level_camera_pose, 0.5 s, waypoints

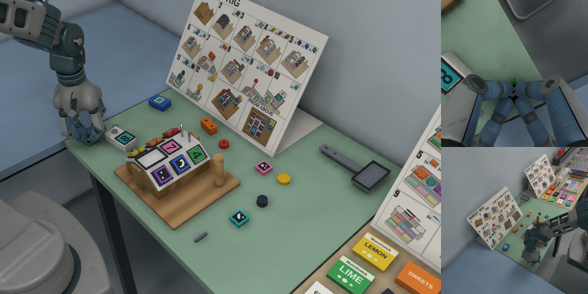R -331 720 840, 0 100 1, -83 0 56, 11, tips 0 -16 156, 15 0 156, 0 15 156, -16 0 156. Base. Camera 747, -1 67 74, 100 1 0
R417680460500600501417500556011t500500500i500500500m500500500r500500500 B500500500

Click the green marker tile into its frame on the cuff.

R417675460500600501414500551000t500505497i494500497m500494497r506500497
